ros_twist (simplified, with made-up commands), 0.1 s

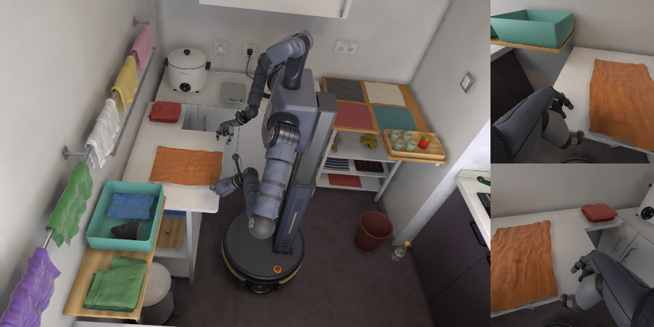R 314 -191 57, 19 54 -82, 86 -50 -12, 31, tips 15 15 125, 15 79 125, 6 44 74, -10 40 66, -21 39 60. L 309 128 57, 22 -53 -82, -84 -53 11, 31, tips 15 -15 124, 15 -79 126, 6 -43 74, -10 -40 66, -22 -39 59. Base. Camera 253 1202 1370, -4 -69 -73, -99 -5 9

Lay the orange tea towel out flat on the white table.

right_twist: {linear: {x: -0.009, y: 0.007, z: 0.000}, angular: {x: -0.30, y: -0.38, z: 0.41}}
right_gripper: {position: 0.031}
right_thumb: {thumb_x: 0.000, thumb_y: 0.000, thumb_z: 0.000}
right_index: {index_x: 0.000, index_y: 0.000, index_z: 0.000}
right_middle: {middle_x: 0.000, middle_y: 0.000, middle_z: 0.000}
right_ring: {ring_x: 0.000, ring_y: 0.000, ring_z: 0.000}
right_little: {little_x: 0.000, little_y: 0.000, little_z: 0.000}
left_twist: {linear: {x: -0.008, y: -0.007, z: -0.002}, angular: {x: 0.36, y: -0.35, z: -0.41}}
left_gripper: {position: 0.031}
left_thumb: {thumb_x: 0.000, thumb_y: 0.000, thumb_z: 0.000}
left_index: {index_x: 0.000, index_y: 0.000, index_z: 0.000}
left_middle: {middle_x: 0.000, middle_y: 0.000, middle_z: 0.000}
left_ring: {ring_x: 0.000, ring_y: 0.000, ring_z: 0.000}
left_little: {little_x: 0.000, little_y: 0.000, little_z: 0.000}
cmd_vel: {linear: {x: 0.000, y: 0.000}, angular: {z: 0.00}}
